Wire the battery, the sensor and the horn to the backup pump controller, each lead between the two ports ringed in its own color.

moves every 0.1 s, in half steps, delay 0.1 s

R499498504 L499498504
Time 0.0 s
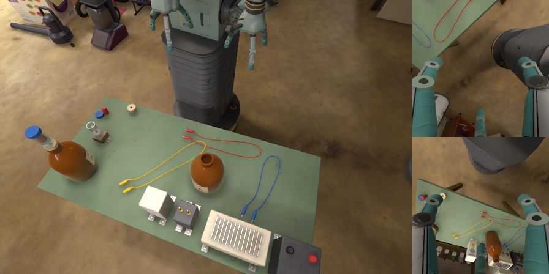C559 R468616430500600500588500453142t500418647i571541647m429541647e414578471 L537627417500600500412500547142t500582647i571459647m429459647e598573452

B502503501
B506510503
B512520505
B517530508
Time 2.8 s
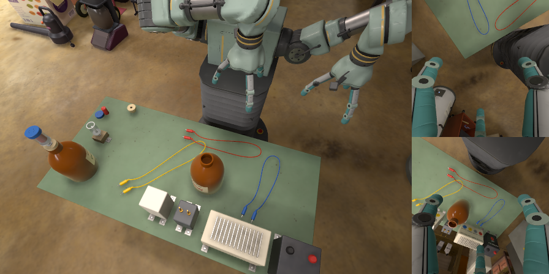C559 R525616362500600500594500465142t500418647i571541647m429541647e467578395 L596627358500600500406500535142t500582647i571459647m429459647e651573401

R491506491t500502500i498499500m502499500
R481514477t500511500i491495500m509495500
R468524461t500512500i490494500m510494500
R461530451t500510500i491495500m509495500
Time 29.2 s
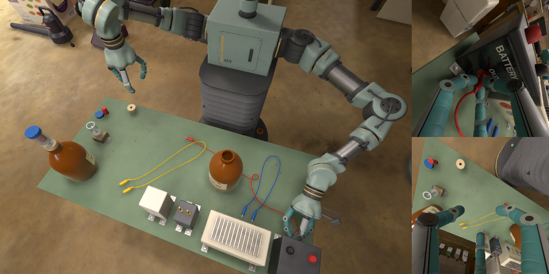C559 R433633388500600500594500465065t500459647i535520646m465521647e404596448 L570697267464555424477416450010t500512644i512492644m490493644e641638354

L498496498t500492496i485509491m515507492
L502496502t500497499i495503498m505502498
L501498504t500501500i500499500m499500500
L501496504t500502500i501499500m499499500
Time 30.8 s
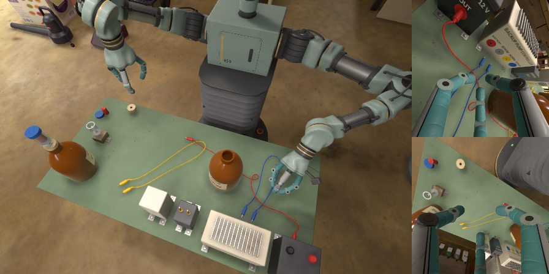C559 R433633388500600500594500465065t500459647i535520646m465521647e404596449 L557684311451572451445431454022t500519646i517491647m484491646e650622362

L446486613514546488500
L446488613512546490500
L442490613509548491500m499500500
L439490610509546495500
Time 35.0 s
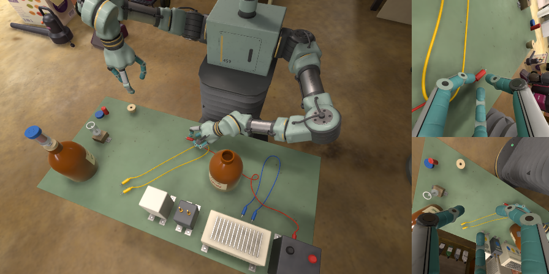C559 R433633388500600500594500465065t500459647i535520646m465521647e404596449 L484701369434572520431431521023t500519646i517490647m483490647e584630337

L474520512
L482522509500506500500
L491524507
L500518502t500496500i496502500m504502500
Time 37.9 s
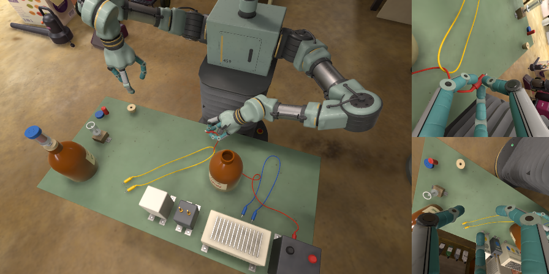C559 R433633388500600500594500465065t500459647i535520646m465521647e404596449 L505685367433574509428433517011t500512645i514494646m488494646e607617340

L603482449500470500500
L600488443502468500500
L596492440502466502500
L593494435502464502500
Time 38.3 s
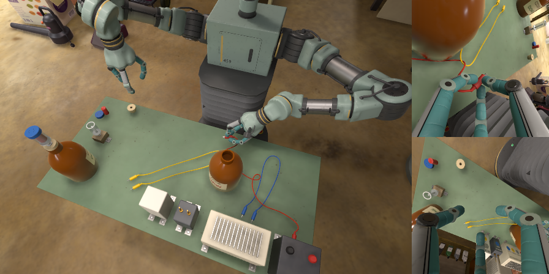C559 R433633388500600500594500465065t500459647i535520646m465521647e404596449 L524681357433574496426433503011t500512645i514494646m488494646e629616349

L590494431500462502500
L579492421500458502500
L566490413500456502500
L549486402497456504500
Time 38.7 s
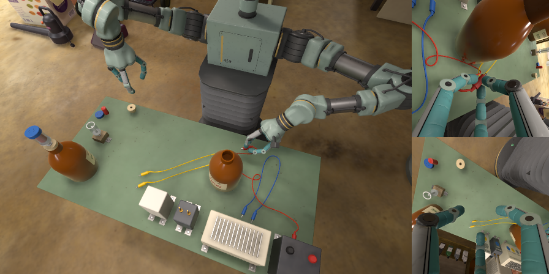C559 R433633388500600500594500465065t500459647i535520646m465521647e404596449 L540680344434573480429431485011t500512645i514494646m488494646e647619360

L536480396497458504500
L526474395497458504500
L520468394497458506500
L514462395495458505500
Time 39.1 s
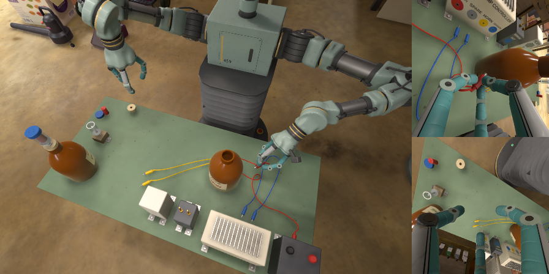C559 R433633388500600500594500465065t500459647i535520646m465521647e404596449 L548677322441571460438429465011t500511645i514494646m488494646e649620362

L512458397495458507500
L510452398493458507500
L510450398493458507500
L507450400493458507500
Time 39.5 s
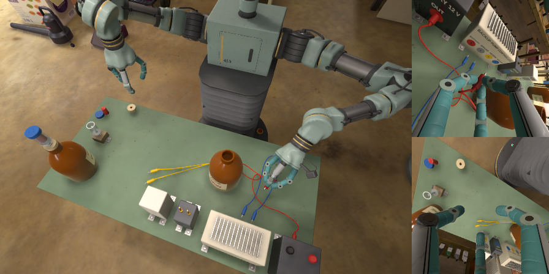C559 R433633388500600500594500465065t500459647i535520646m465521647e404596449 L551670304450568446451426454011t500511645i514493646m488495646e646618359

L505452402495458509500
L502460409495460509500
L498466421493464507500
L497476439493470505500
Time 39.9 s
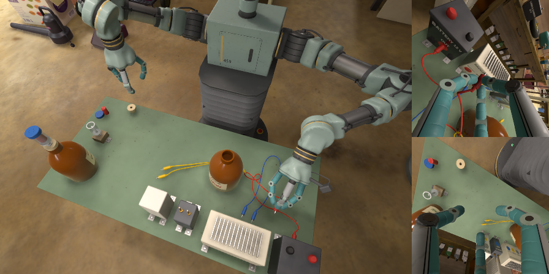C559 R433633388500600500594500465065t500459647i535520646m465521647e404596449 L552662285462563432468423445011t500511645i514493646m488495646e638615354

L497480455495478503500
L500488474497486504500
L502492490498494502500
hold
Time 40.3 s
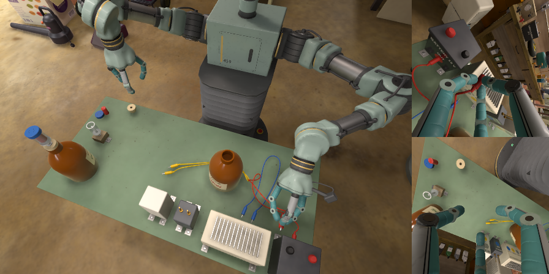C559 R433633388500600500594500465065t500459647i535520646m465521647e404596449 L551659275472561426479420443011t500511645i514493646m488495646e631613350

hold
hold
hold
L500498502
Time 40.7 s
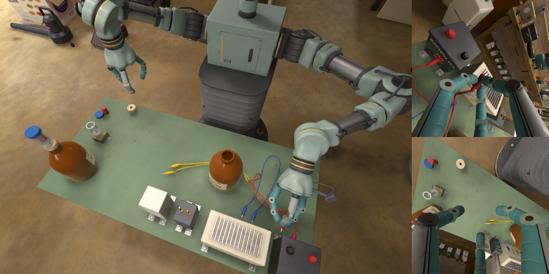C559 R433633388500600500594500465065t500459647i535520646m465521647e404596449 L552658275472560425479420444011t500511645i514493646m488495646e631613350

hold
hold
L493516509
L483534516
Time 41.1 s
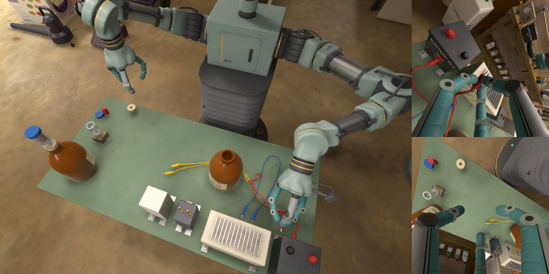C559 R433633388500600500594500465065t500459647i535520646m465521647e404596449 L551659275472560425479420444011t500511645i514493646m488495646e631613350

L476552514
L475554504
L479550491
L483538481
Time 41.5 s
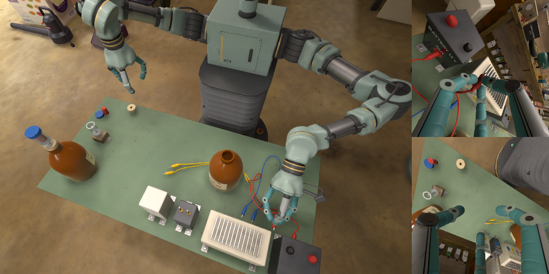C559 R433633388500600500594500465065t500459647i535520646m465521647e404596449 L548667276472560425479420444011t500511645i514494646m488495646e628617348

L491528482
L496522489
L501516496t500501500i497500499m503500499
L500508500t500504501i499499500m500498500e492498497
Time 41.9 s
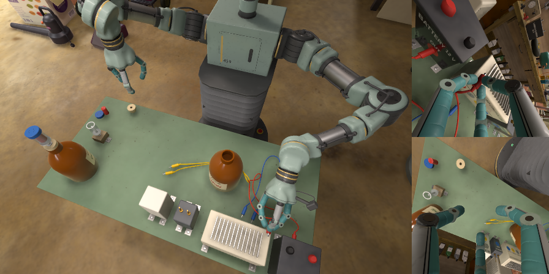C559 R433633388500600500594500465065t500459647i535520646m465521647e404596449 L545674273472560425479420444011t500511645i514494646m488495646e624622345

L500506500t500505501i501498500m498497500e492498497
L500508500t500505502i501498501m498497501
Lm498497501
Lt500502501
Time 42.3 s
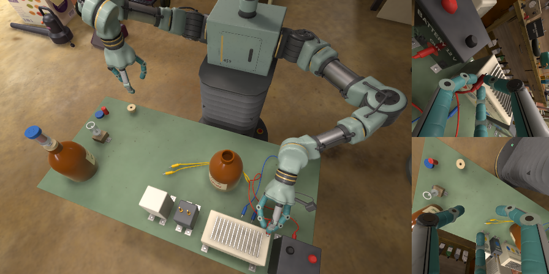C559 R433633388500600500594500465065t500459647i535520646m465521647e404596449 L545675273472560425479420444016t500516646i515492646m486493646e624621345

Lt500501500m498497501
hold
Lt500500499
Lm498496502
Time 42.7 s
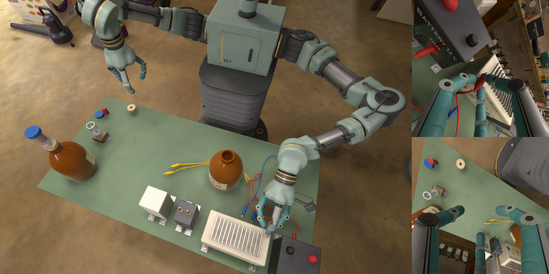C559 R433633388500600500594500465065t500459647i535520646m465521647e404596449 L545676273472560425479420444018t500518647i515491647m486493646e624622345

Lt500497500i498501500m499497502
Lt500495500i495503500m502500501
Lt500495500m503501501
Lt500500499i499501499m504501500
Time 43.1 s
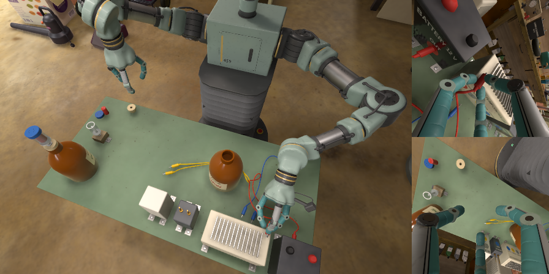C559 R433633388500600500594500465065t500459647i535520646m465521647e404596449 L545675273472560425479420444015t500516647i514492648m487493646e624622345

Lm504502500
Lt500493497i491505496m505502498
Lt500486494i483509491m511506493
Lt500481491i476512486m518510488
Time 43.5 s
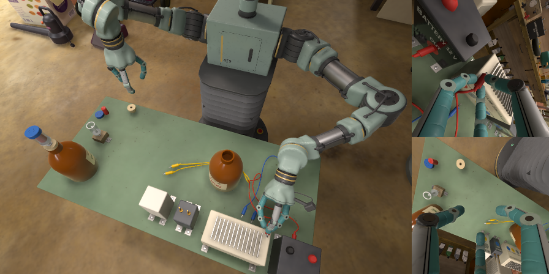C559 R433633388500600500594500465065t500459647i535520646m465521647e404596449 L545676273472560425479420444014t500517647i514493647m489494646e624622345

Lt500482491i477513485
L501496506t500483492i478514485m518509488
L505492517t500484492i479514486
L511490534
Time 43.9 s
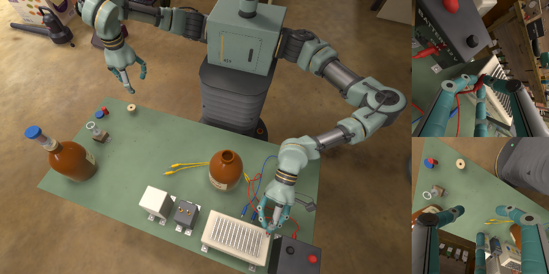C559 R433633388500600500594500465065t500459647i535520646m465521647e404596449 L546675273472560425479420444010t500514646i512493647m490495645e624621345

L519490549m518508489
L517510549491500503500t500489495i485511491m513505493
L508540538479500507500
L498568524476500509500m513504493
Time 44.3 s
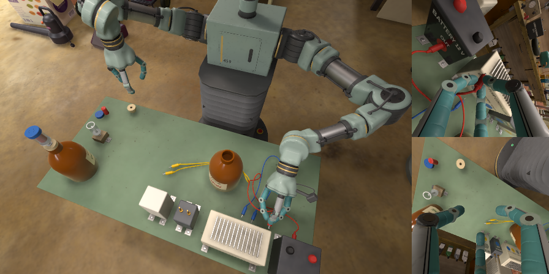C559 R433633388500600500594500465065t500459647i535520646m465521647e404596449 L548675280472559424480419445010t500514646i512493647m489496645e629622347

L490576511483500507500t500488494i484511490m514504493
L487572504i484510490m513504493
L488566502
L490552502
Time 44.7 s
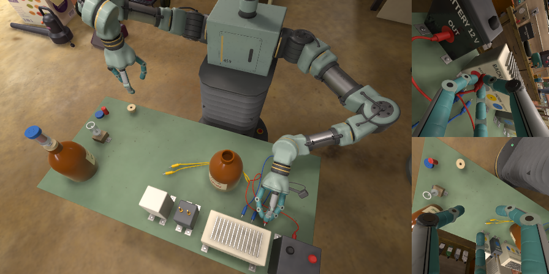C559 R433633388500600500594500465065t500459647i535520646m465521647e404596449 L547688282470549418483413454010t500514647i512493647m490495645e629635347

L491540503
L496524501
L500512502
L500504502
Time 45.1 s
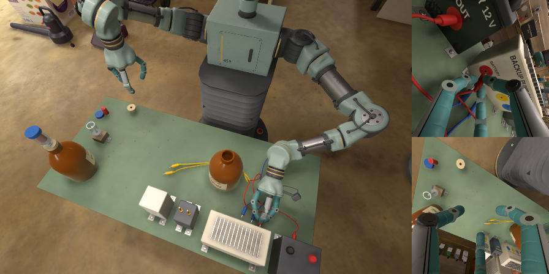C559 R433633388500600500594500465065t500459647i535520646m465521647e404596449 L545697282470549418483413454010t500514647i512493647m490495645e626640346

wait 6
L500496502
hold
hold
Li485511490m514503493
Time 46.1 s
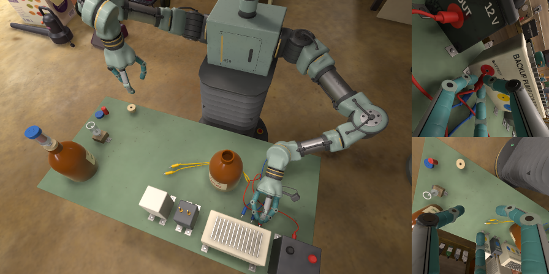C559 R433633388500600500594500465065t500459647i535520646m465521647e404596449 L545697282470549418483413454010t500514647i512493647m490495645e626641346

hold
hold
hold
hold
